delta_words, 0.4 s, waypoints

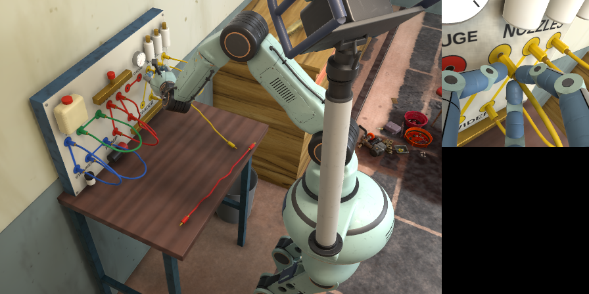R -226 890 1290, -37 23 90, 91 26 31, 9, tips 0 -18 147, 9 4 145, -9 4 145. Base. Camera 1948, 0 70 72, 100 -1 0

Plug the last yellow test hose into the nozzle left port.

R left 5 up 3 tipaway 0 close 9t500500500i492497496m508497496 B500500500
